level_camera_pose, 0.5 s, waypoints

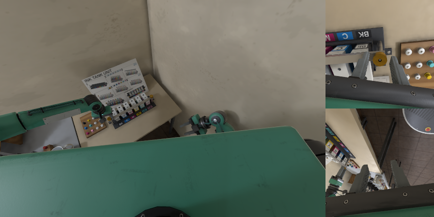R 132 642 212, -67 74 -3, 49 41 -77, 44. L -385 712 318, -1 100 0, -95 -1 -32, 41. Base. Head -6 61. Camera 827, 0 87 49, 100 0 0
R533660303433574497549541423044 L404678329499600500405499468041 B500500500 E500500

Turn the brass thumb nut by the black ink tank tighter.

L404678329499600500405499468001
